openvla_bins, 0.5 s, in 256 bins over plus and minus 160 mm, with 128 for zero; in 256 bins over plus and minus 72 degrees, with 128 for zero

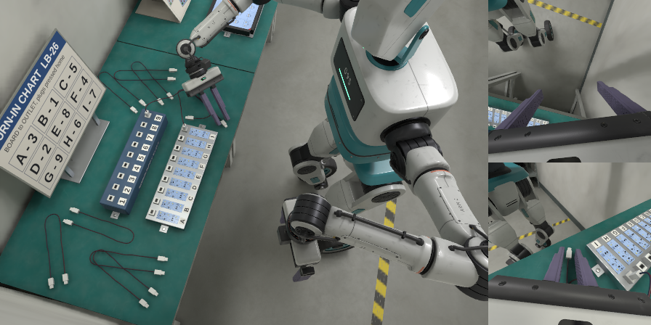R -76 -148 1351, 43 84 32, -82 51 -25, 25. L 112 201 928, -2 42 91, 17 89 -42, 128. Base. Camera 1183, 2 -42 -91

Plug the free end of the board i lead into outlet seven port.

128 130 131 128 128 128 0 128 128 128 128 128 128 255 128 128 128
